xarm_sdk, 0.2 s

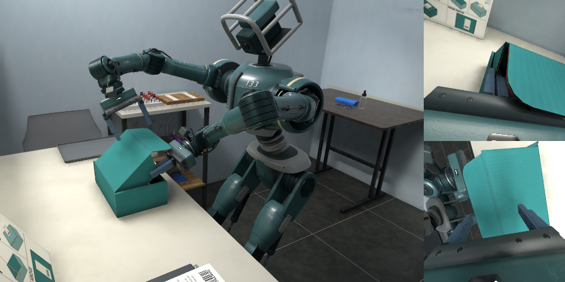R 516 -35 1011, -32 31 -90, 94 -4 -35, 99. L 507 98 912, 92 2 -38, 6 -99 8, 2. Base. Camera 848 943 1374, -50 -78 -37, -85 53 3
right.set_servo_cartesian([515.8, -34.6, 1010.6, -158.9, -16.1, 81.2])
right.set_gripper_position(768)
left.set_servo_cartesian([507.2, 98.1, 911.7, 167.9, -66.8, 14.6])
left.set_gripper_position(18)
base.move(0.0, 0.0, 0.0)

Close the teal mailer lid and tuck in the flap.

right.set_servo_cartesian([517.4, -17.5, 993.4, -156.7, -16.0, 82.9])
left.set_servo_cartesian([507.4, 98.3, 911.5, 167.0, -66.8, 15.4])
left.set_gripper_position(6)
base.move(0.0, -0.1, 0.0)
